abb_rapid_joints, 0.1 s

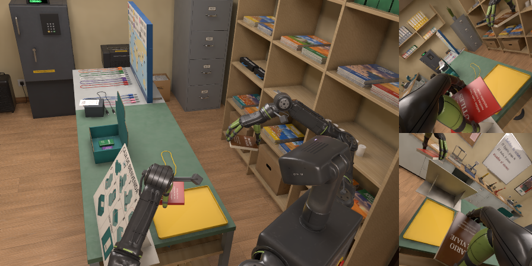R joints 108 72 -78 101 115 -71 -17, 461 -283 1183, 12 13 -98, 64 75 18, 96, tips 15 -17 120, 21 108 123, 4 108 124, -13 108 121, -28 102 104. L joints 92 59 -58 118 91 -73 22, 440 151 1179, 14 -14 -98, -73 65 -20, 80, tips 15 0 125, 21 -95 126, 4 -95 125, -12 -95 122, -28 -93 108. Torso joints 426. Base. Camera -162 690 1899, 57 -64 -52, -71 -70 7
T_ROB_R: MoveAbsJ [107.6,72.0,-78.3,100.6,115.1,-71.4,-16.8], vmax, fine, tool0;
T_ROB_R: g_MoveTo 96.0;
T_ROB_R: Set_thumb [15.2,-17.1,120.2];
T_ROB_R: Set_index [20.9,108.4,123.1];
T_ROB_R: Set_middle [3.9,108.2,123.7];
T_ROB_R: Set_ring [-12.7,107.7,121.2];
T_ROB_R: Set_little [-28.0,101.6,103.8];
T_ROB_L: MoveAbsJ [91.9,58.6,-57.5,118.4,91.2,-73.3,21.7], vmax, fine, tool0;
T_ROB_L: g_MoveTo 80.1;
T_ROB_L: Set_thumb [14.6,0.3,125.2];
T_ROB_L: Set_index [20.8,-94.5,125.9];
T_ROB_L: Set_middle [4.4,-95.2,125.3];
T_ROB_L: Set_ring [-12.4,-95.2,121.5];
T_ROB_L: Set_little [-27.8,-93.4,107.7];
Set_torso [426.3];
Set_base [0.0,0.0,0.0];

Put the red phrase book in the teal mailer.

T_ROB_R: MoveAbsJ [107.6,71.9,-78.4,100.5,115.0,-71.4,-16.8], vmax, fine, tool0;
T_ROB_R: g_MoveTo 95.4;
T_ROB_R: Set_thumb [11.5,-5.8,122.2];
T_ROB_R: Set_index [20.8,97.6,127.3];
T_ROB_R: Set_middle [3.8,102.6,124.9];
T_ROB_R: Set_ring [-11.8,99.0,123.2];
T_ROB_R: Set_little [-28.0,102.6,103.3];
T_ROB_L: MoveAbsJ [91.9,58.7,-57.5,118.4,91.3,-73.3,21.5], vmax, fine, tool0;
T_ROB_L: g_MoveTo 65.3;
T_ROB_L: Set_thumb [14.8,-18.7,126.1];
T_ROB_L: Set_index [20.6,-84.9,126.9];
T_ROB_L: Set_middle [3.8,-89.4,125.4];
T_ROB_L: Set_ring [-12.4,-92.1,121.8];
T_ROB_L: Set_little [-27.8,-93.4,107.9];
Set_base [-2.2,31.9,-2.6];
